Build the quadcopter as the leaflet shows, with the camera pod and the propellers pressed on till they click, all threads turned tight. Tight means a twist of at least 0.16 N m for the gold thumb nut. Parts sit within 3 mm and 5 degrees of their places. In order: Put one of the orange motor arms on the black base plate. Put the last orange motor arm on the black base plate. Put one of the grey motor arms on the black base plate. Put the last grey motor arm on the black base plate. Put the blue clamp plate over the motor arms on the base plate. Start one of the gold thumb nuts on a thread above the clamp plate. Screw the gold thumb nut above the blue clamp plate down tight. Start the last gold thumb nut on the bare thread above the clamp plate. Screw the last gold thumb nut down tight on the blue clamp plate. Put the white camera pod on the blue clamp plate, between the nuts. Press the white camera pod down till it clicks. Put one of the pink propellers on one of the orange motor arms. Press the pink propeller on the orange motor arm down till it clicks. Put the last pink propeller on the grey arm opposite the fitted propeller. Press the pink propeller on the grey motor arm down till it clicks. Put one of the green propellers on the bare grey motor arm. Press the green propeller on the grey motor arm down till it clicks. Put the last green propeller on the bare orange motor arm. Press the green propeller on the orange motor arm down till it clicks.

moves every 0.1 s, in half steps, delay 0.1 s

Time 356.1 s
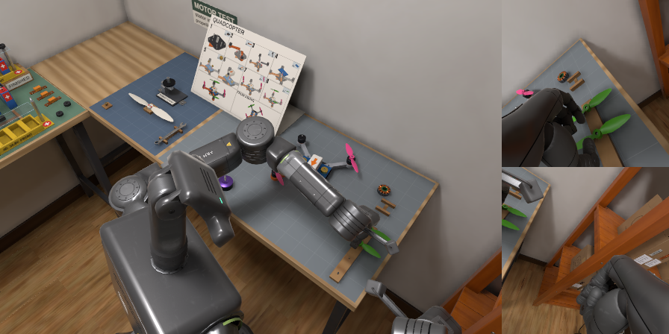C549 R581693305500600500585500553000t521544580i518548625m506543574r490540566l478539560e545679223 L574724378500600500434500425012t518472607i517434608m506457574r490460566l479461560e502671417

L501548498
L500542500
L498524499
hold
hold
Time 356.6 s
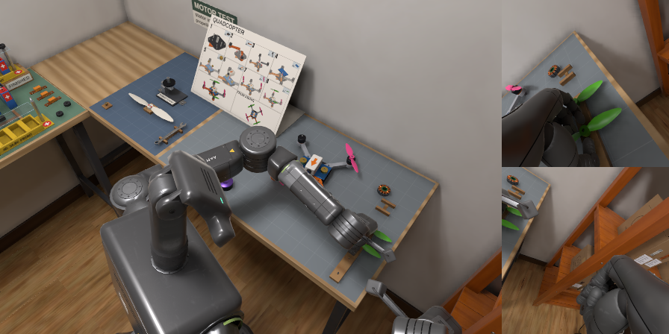C549 R581693305500600500585500553000t521544580i518548625m506543574r490540566l478539560e545679223 L574734378500600500434500425012t518472607i517434608m506457574r490460566l479461560e503679417

Lt500497500i500503500
Lt500495500i501505500
hold
Li501505500
Lt500498500i500505500
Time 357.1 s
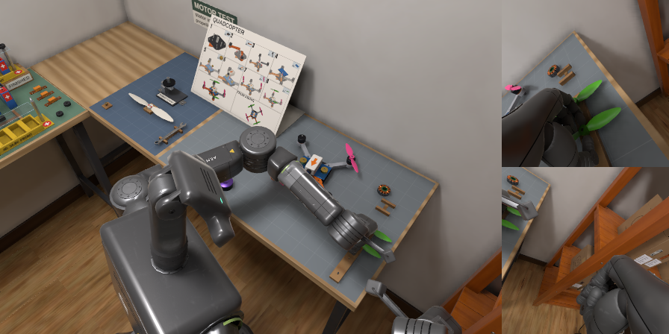C549 R581693305500600500585500553000t521544580i518548625m506543574r490540566l478539560e545679223 L574734378500600500434500425006t518468607i518438608m506457574r490460566l479461560e503679417

Li499500500
Lt500498500
Lt500500499i501502499l500500499
Lt500499498i501506498m500500498r500500498l500500498
Lt500498498m500500497r500500497l501500497
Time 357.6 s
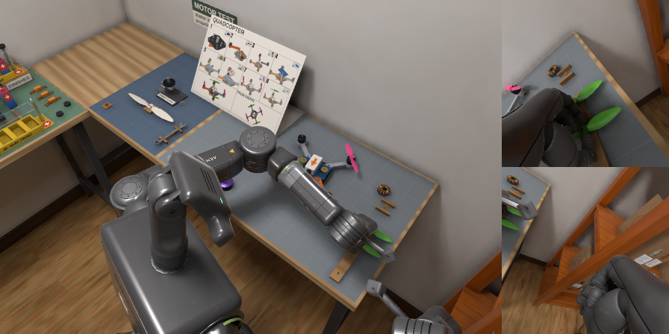C549 R581693305500600500585500553000t521544580i518548625m506543574r490540566l478539560e545679223 L574734378500600500434500425003t518467606i518439608m506457574r490460566l479461559e503679417

Li501506498m500500497r500500497
L496492499t500497499m500500497r500500497l501500497
L496486499m500500497r500500497
L496480499m500500497r500500497l500500498
L496474499m500500497r500500497l500500498
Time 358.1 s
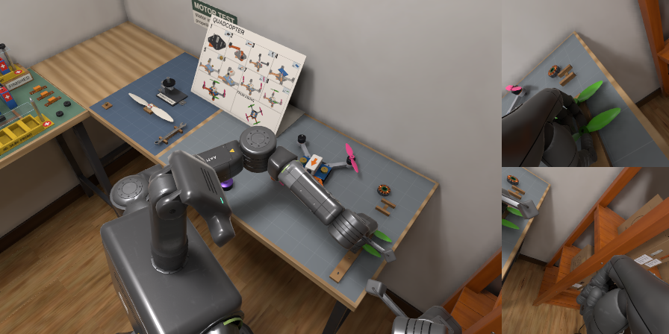C549 R581693305500600500585500553000t521544580i518548625m506543574r490540566l478539560e545679223 L574733378500600500434500425002t518466606i519441608m506457569r490460561l479460555e503678417

L496466501t501496498i501506497m500500497l500500498
L497460501m500500497r500499498l500499498
L497460501m500500497l500499498
L499464502m500499498r499499498
L497478501
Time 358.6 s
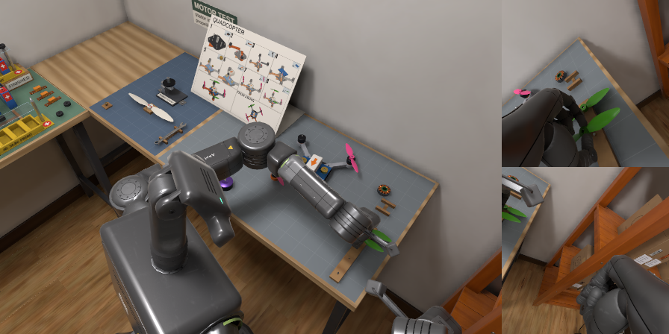C549 R581693305500600500585500553000t521544580i518548625m506543574r490540566l478539560e545679223 L574725378500600500434500425003t518467606i519441608m507456564r491459558l479460552e503675417

hold
Lm500499499r500498499l500499499
hold
hold
L496468505
L494438513500496500500e493464502
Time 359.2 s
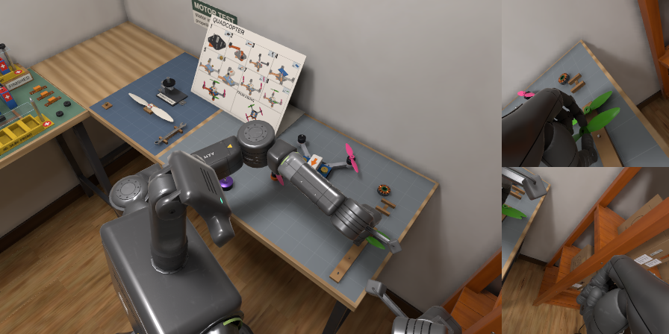C549 R581693305500600500585500553000t521544580i518548625m506543574r490540566l478539560e545679223 L574722378500600500434500425003t518467606i519441608m506455562r490457556l478458551e502673417

L483420543500488500500e482454517
L473424575499480502500e469458536
L462442605497474501500e459472554
L460466619500470500500e452482560
L458478623500466500500e447474556
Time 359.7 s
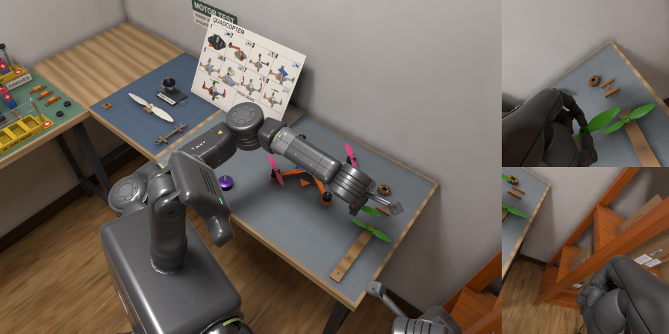C549 R581693305500600500585500553000t521544580i518548625m506543574r490540566l478539560e545679223 L568706397500600499448500414003t518467606i519441608m506455562r490457556l478458551e494664427

L458482625500466500500e447474552
L456486624500466500500e447484550
L456492624502466501500e448498548
L455496626502466501500e452502543
L457500627500466500500
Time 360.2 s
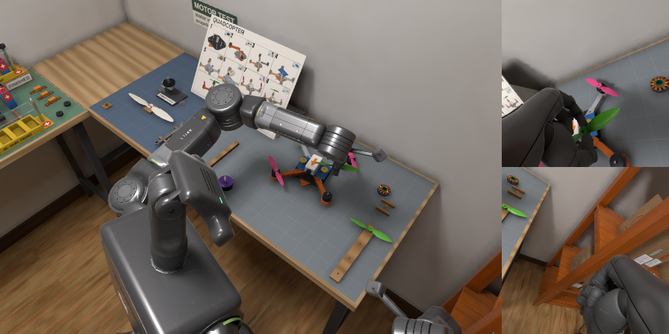C549 R581693305500600500585500553000t521544580i518548625m506543574r490540566l478539560e545679223 L559703425500600500473500404003t518467606i519441608m506455562r490457556l478458551e483661438

L456506624500466500500
L456512624500466500500
L458514625502466501500e464510526
L458518625502468501500
L459526615500470500500
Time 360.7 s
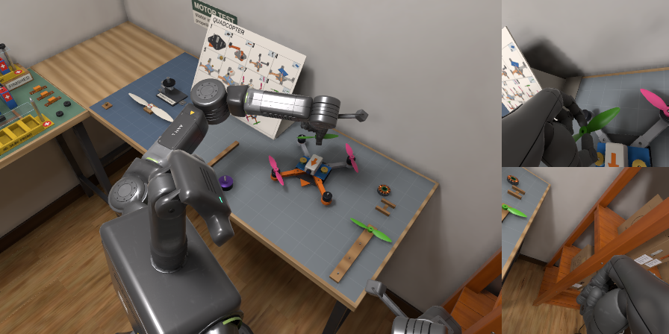C549 R581693305500600500585500553000t521544580i518548625m506543574r490540566l478539560e545679223 L549706457500600500502500400003t518467606i519441608m506455562r490457556l478458551e472664447

L464540602500472500500
L474548569500482500500
L486548535502490501500
L494530511
L497512501
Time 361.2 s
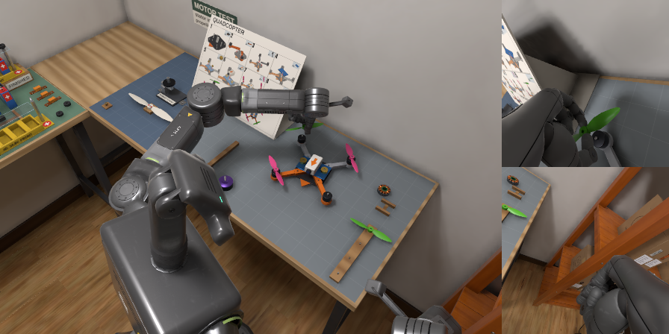C549 R581693305500600500585500553000t521544580i518548625m506543574r490540566l478539560e545680223 L542717475499600500519500402003t518467606i519441608m506455562r490457556l478458551e468671451

hold
hold
L496508499500498500500
L495520496t500496499e500504500
L495526496500496500500
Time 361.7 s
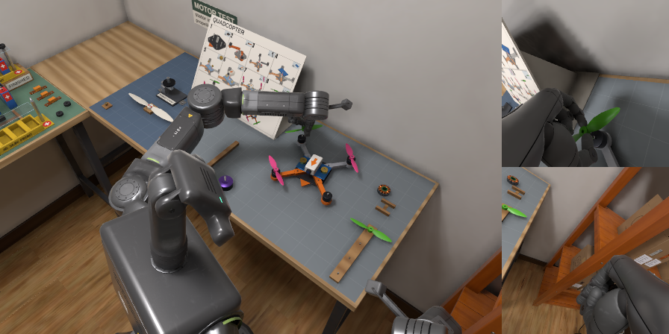C549 R581693305500600500585500553000t521544580i518548625m506543574r490540566l478539560e545679223 L542718475499600500520500402003t518467606i519441608m506455562r490457556l478458551e468671451

L495522496500496500500
L497516497
L498508499
L497506501
L497506501
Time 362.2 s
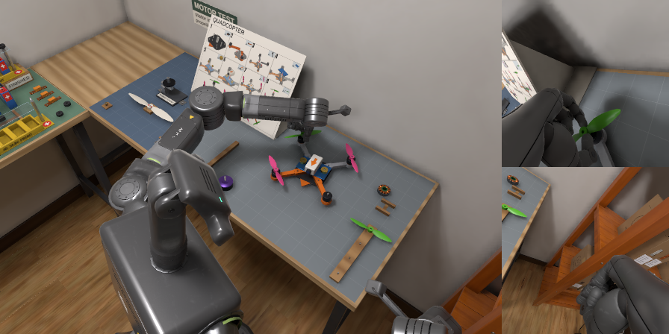C549 R581693305500600500585500553000t521544580i518548625m506543574r490540566l478539560e545679223 L542723475499600500521500402003t518467607i519442608m506455562r490457556l478458551e468673451

L496506499
L498504499
L498506499
hold
hold
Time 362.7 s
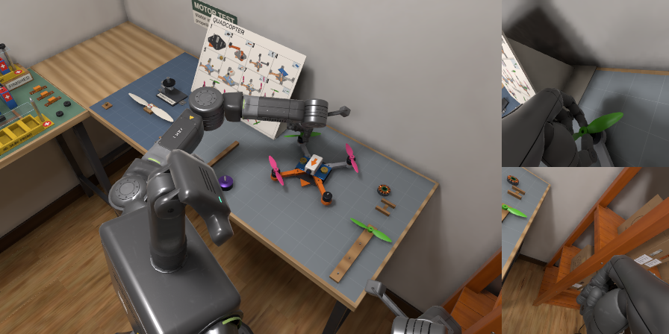C549 R581693305500600500585500553000t521544580i518548625m506543574r490540566l478539560e545679223 L542725475499600500521500402003t518467607i519442608m506455562r490457556l478458551e468673451

hold
hold
hold
L498498499
Lt500498499i500503498
Lt501500500i500501500
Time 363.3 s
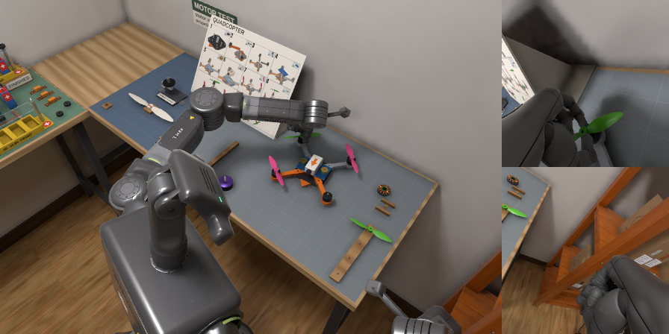C549 R581693305500600500585500553000t521544580i518548625m506543574r490540566l478539560e545679223 L542725475499600500521500402003t518467607i519442608m506455562r490457556l478458551e468674451

Lt500501500i500499500
Lt500502500i500498500
Lt500503500i500498499
Lt500503500i500497500
Lt500503500i500495500m500501502r500501502l500501501
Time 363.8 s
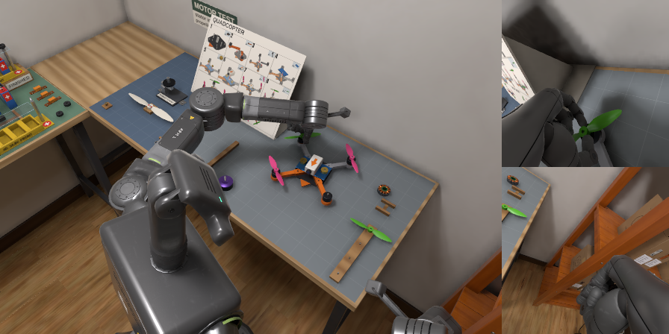C549 R581693305500600500585500553000t521544580i518548625m506543574r490540566l478539560e545679223 L542725474499600500521500402007t518469607i519439608m506455562r490457556l478458551e468674451

Li499496500m500501507r500501504l500501503
Lm500502507l501502506
Lm500501507r500501506
L497492501t500499500m500500505l500500502
L497484501r500501505l500500502
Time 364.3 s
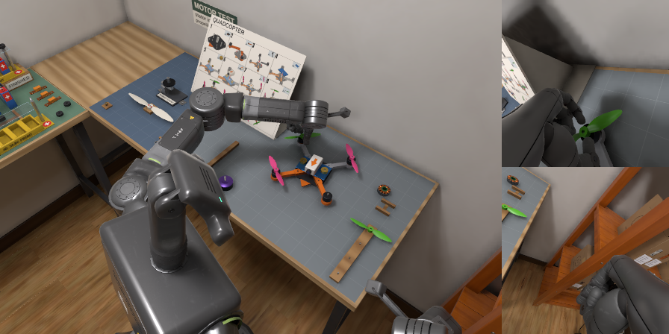C549 R581693305500600500585500553000t521544580i518548625m506543574r490540566l478539560e545679223 L542725474499600500521500402011t518472607i518435608m506457571r490459562l479461556e468674451

L496478505m500500502r500500502
L492482512r500500502l501501503
L490490518l500500502
L490498522501498498500l500500501
L492504518
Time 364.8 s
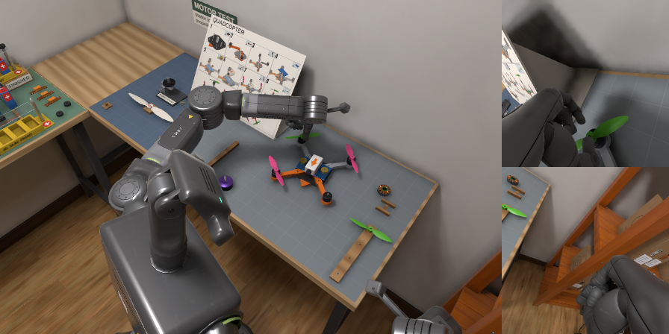C549 R581693305500600500585500553000t521544580i518548625m506543574r490540566l478539560e545679223 L541722476499600500521500402010t518471607i518435608m506457574r490460566l479461559e467672451

L495508509
L497512501
L498514499
L498516499
L497522501t500501501
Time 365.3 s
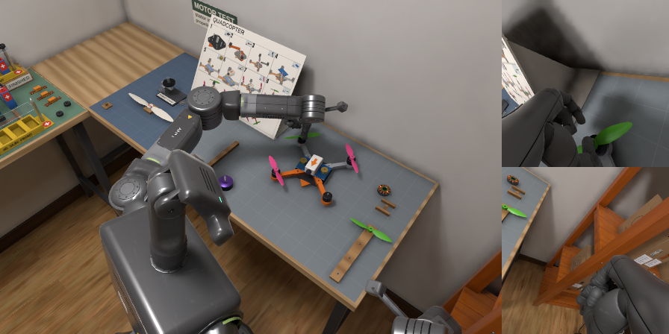C549 R580693305500600500585500553000t521544580i518548625m506543574r490540566l478539560e545679223 L541723478500600500522500402009t517470605i518435608m506457574r490460566l478461559e467674452

L497528501
L497534503
L496536505499500502500t501503504e502508501
L496536507t501504505
L496536507t501505506
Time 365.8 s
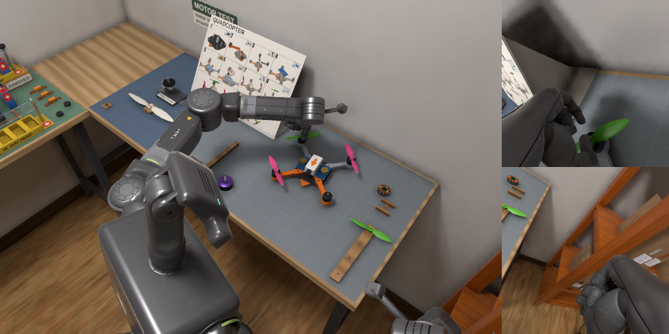C549 R580693304500600500585500553000t521544580i518548625m506543574r490540566l478539560e545679223 L541725478502600500522500402007t517468602i518435608m506457574r490460566l478461559e467674452

Lt502506507
Lt502507508
Lt502507509
Lt502507509
L496538505t502508510
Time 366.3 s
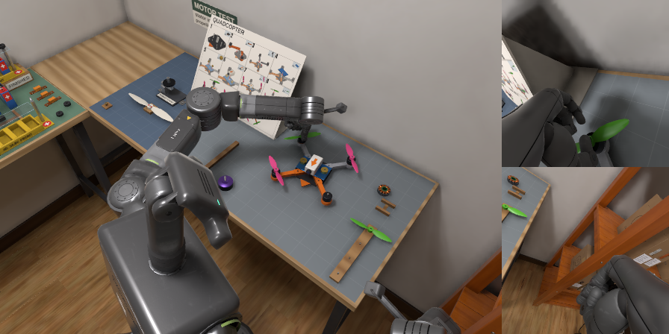C549 R580693304500600500585500553000t521544580i518548625m506543574r490540566l478539560e545679223 L541725478502600500522499402008t517469602i518435608m506457574r490460566l478461559e466674452

L496544505
L496550505t502509510
hold
hold
L494552504t503510510
hold
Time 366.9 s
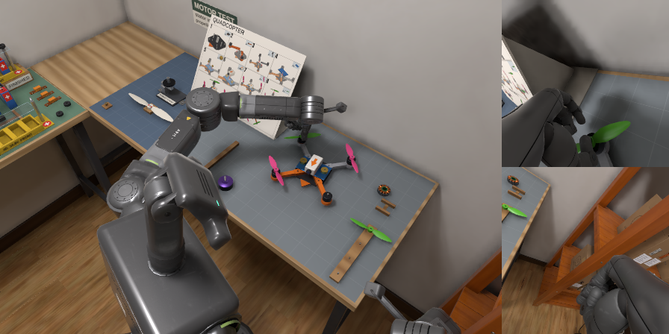C549 R580693304500600500585500553000t521544580i518548625m506543574r490540566l478539560e545679223 L541724478503600499522499402008t517469603i518435608m506457574r490460566l478461559e466674452

Lt503511510
L494540504
L494520504t504512511
L497506503
L498498499
L499492497t502510507
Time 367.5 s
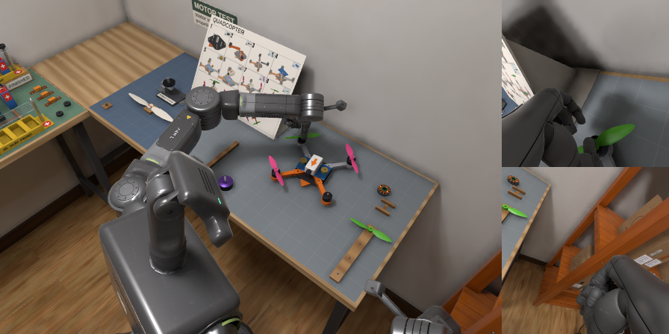C549 R580693305500600500585500553000t521544580i518548625m506543574r490540566l478539560e546679223 L540723479501600499522499403011t519472608i518435608m506457574r490460566l478461559e466674452

L499486496t501509505
L502476494t500507503
L501462496t499501499
L498452499t498494495
L496454501t498492494
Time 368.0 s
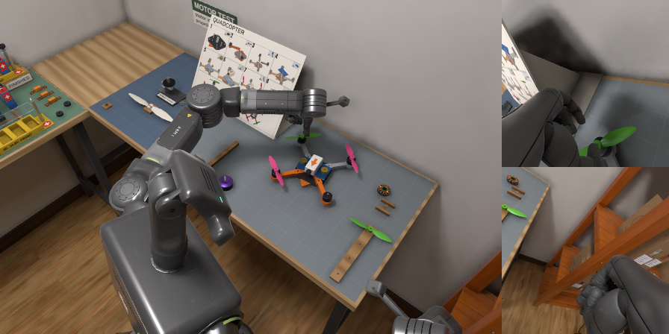C549 R581693305500600500585500553000t521544580i518548625m506543574r490540566l478539560e545679223 L541716478500600500522500402017t519478611i518435608m506457574r490460566l478461559e467670451

L496468501e501482496
L497484501t500496498e501486496
Lt500498499
hold
hold
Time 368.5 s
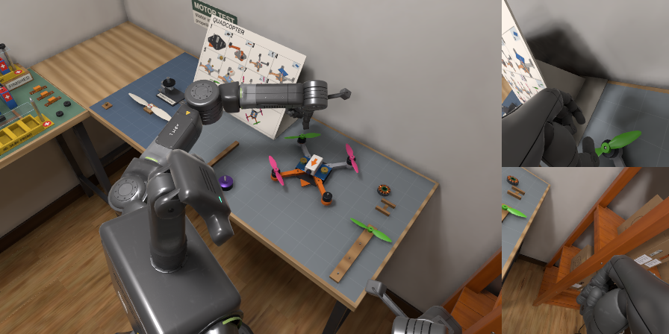C549 R581693305500600500585500553000t521544580i518548625m506543574r490540566l478539560e545679223 L541712479500600500522500402010t518471607i518435608m506457574r490460566l478461559e467667451

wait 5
Rt500500502i499503501
Rt500498518i498517504
Rt497481538i497537503
Rt495458540i498548499l501500500
Rt495448523i500540495
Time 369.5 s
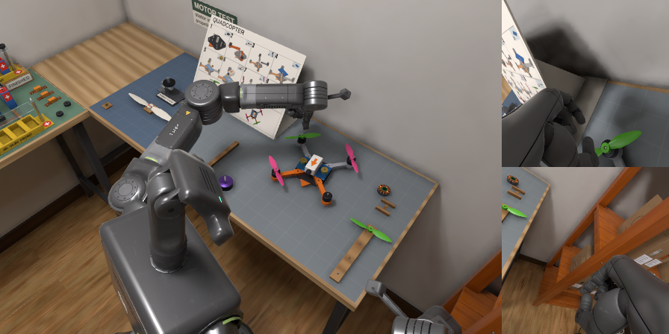C549 R581693305500600500585500553008t519535610i515573629m506543574r490540566l478539560e545679223 L541712479500600500522500402010t517471607i518435608m506457574r490460566l478461559e467667451

Rt498464506
Rt499482497
hold
hold
hold
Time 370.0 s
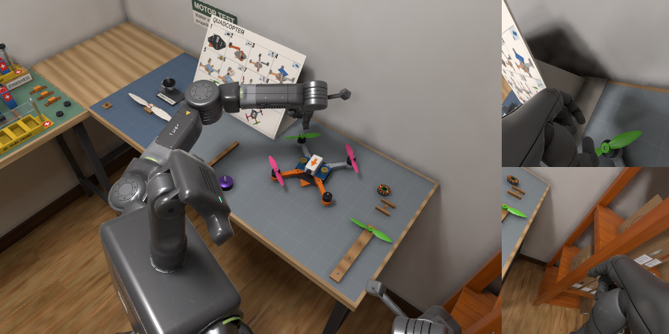C549 R581693305500600500585500553069t515489623i515601625m506543574r490540566l478539560e545679223 L541712479500600500522500402010t517471607i518435608m506457574r490460566l478461559e467668451

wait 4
R498504531500496500500t500506501i499499500
R500512563500492500500t500513501i499494500
R503522598500486500500t500515500i500490500 L497500501
R505526618500484500500t500514493
R503528628500482500500t500514485i500496497e573476590
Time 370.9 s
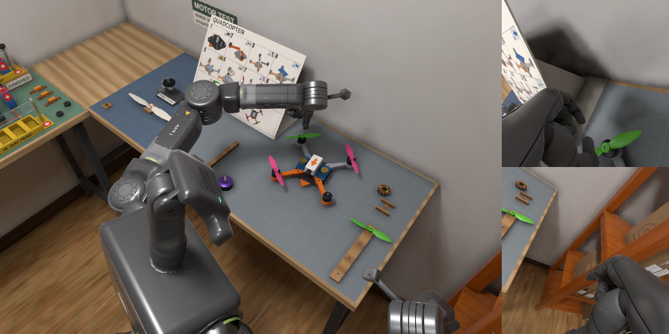C549 R581696316500600500582500557053t515500624i515593627m506543574r490540566l478539560e552677229 L541712479500600500522500402010t517471607i518435608m506457574r490460566l478461559e467668451

R501528629503482499500t501511485i500494490e565480596
R501526629503482499500t501510490i501489483e559484600
R503528630503482499500t501510496i501490485e553492605
R503528628501482498500i501491491
R503530630501482498500t501504499i501490498
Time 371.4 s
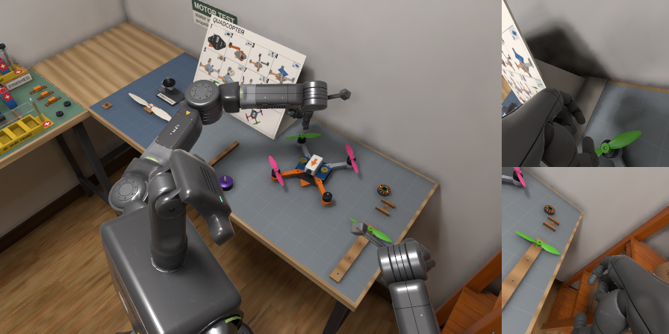C549 R583703348500600500572500569026t516520607i516578610m506543574r490540566l478539560e568673254 L541712479500600500522500402010t517471607i518435608m506457574r490460566l478461559e466668451

R505530630500482500500t501501500i501495500
R503534628502482501500i500495500
R504548613503484499500e513518599
R503562596503486499500t500503500i500497500e507522580
R503564560e504528552
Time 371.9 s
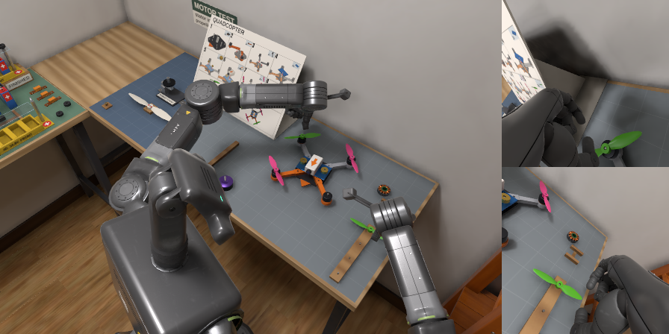C549 R584715382499600499560501580017t517524607i517568608m506543574r490540566l478539560e576676286 L541712479500600500522500402010t517471607i518435608m506457574r490460566l478461559e466668451

R502558526503496499500t500504498i501495498m500500499r500500499l500500499
R501534504t500500499i500499500m500500501r500501500l501500500
R501512498t500501499i500497499m500501500r500501500
Rt500500501i500502501m500500501r500500501
hold
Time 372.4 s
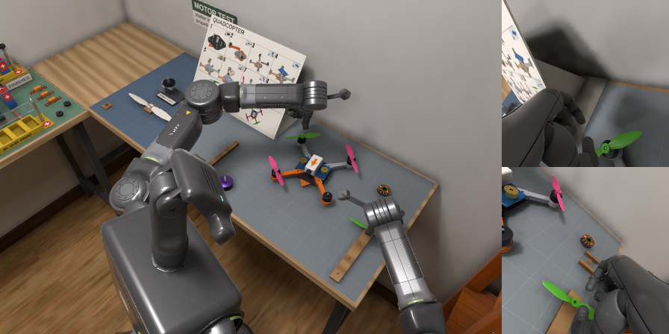C549 R584724388500600500557500582013t517527606i518565607m506543574r490541566l479539559e576680288 L541712479500600500522500402010t517471607i518435608m506457574r490460566l478461559e466668451

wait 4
R499496497
hold
hold
hold
R500518500
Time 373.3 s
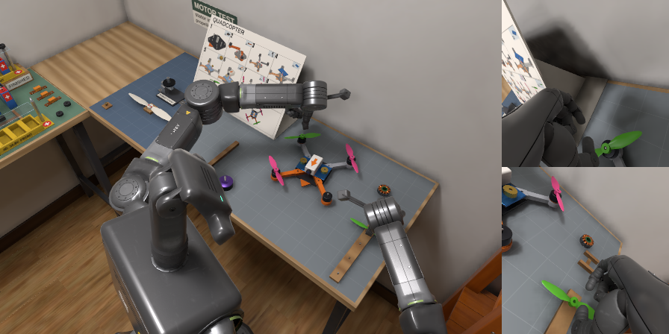C549 R584724388500600500558500582013t517527607i518567608m506543574r490540566l479539560e576680288 L540712479500600500522500402010t517471607i518435608m506457574r490460566l478461559e466668451

R502538501
R502550501498500499500
R500542500
R499526497
hold
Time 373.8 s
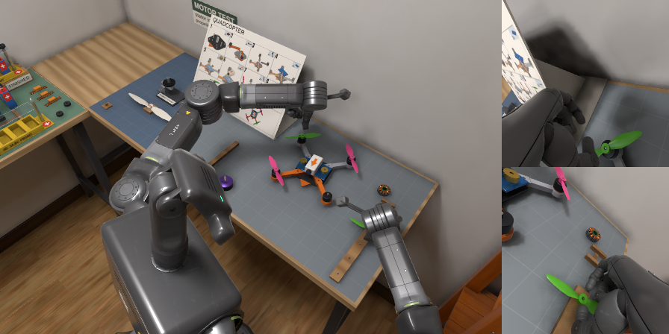C549 R585733388500600500557500582013t517527607i518567608m506543574r490540566l479539560e576684289 L541712479500600500522500402010t517471607i518435608m506457574r490460566l478461559e466668451

hold
Rt500503500i500498501
Rt500505500i500495501
hold
Ri500495500
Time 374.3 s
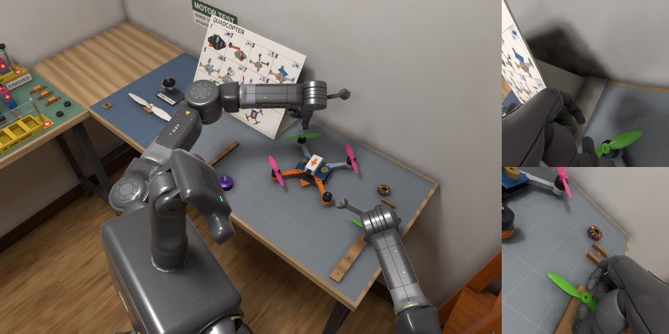C549 R585734388500600500558500582009t517530607i518565608m506543574r490540566l479539560e576685289 L540712479500600500522500402010t517471607i518435608m506457574r490460566l478461559e466668451

Ri500495500
Rt500496500
Rt500496500i500495501
Rt500501499i500499499m500500499r500500499
Rt501506498i501498498m500500497r500500497l500500498
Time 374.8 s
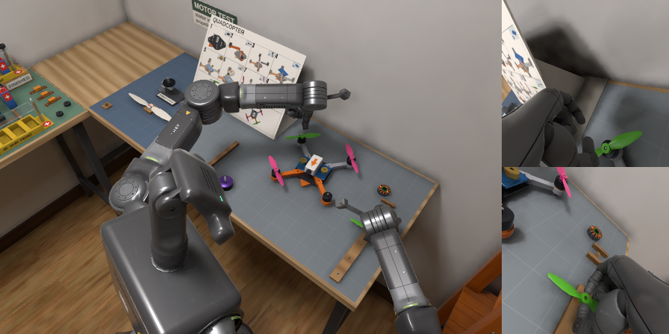C549 R585734388500600500558500582007t517529606i518558608m506543574r490540566l479539560e576685289 L540712479500600500522500402010t517471607i518435608m506457574r490460566l478461559e466668451

Ri501498498m500500497l500500497
Ri500497499m500500497r500500497
R496494499t500503499i500496499m500500497r500500497l501500497
R498488499m500500497r500500497
R498480499m500500497r500500497l501501498
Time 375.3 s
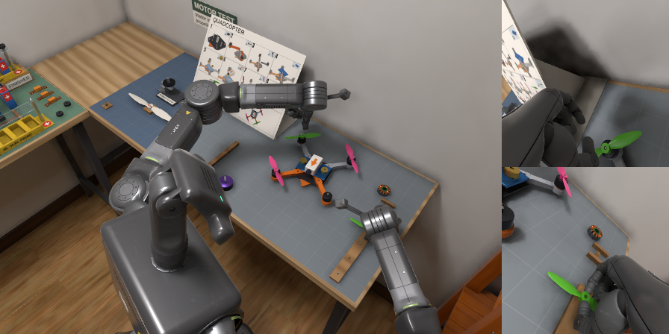C549 R585734388500600500558500582003t518533606i518559607m506543570r490540562l479539556e576685289 L540712479500600500522500402010t517471607i518435608m506457574r490460566l478461559e466668451

R499474497t500501500i500498499m500500497r500500497l500501498
R499466497t500500499m500501498r499501499
R499460497m500501500r499502500e499476502
R498458499l500500501
R498466499
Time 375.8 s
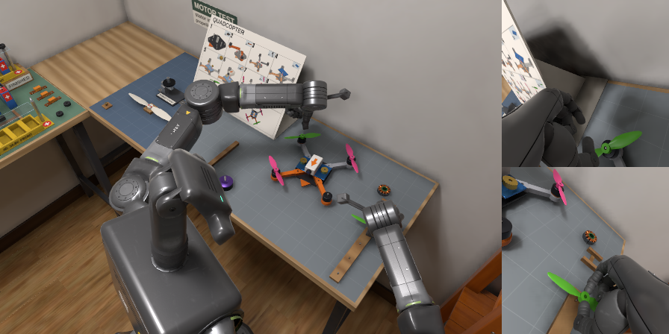C549 R585727388500600500558500582003t518533606i518559607m506544566r490541559l479540553e576681289 L540712479500600500522500402010t517471607i518435608m506457574r490460566l478461559e466668451

R498478499
hold
hold
hold
R498472499
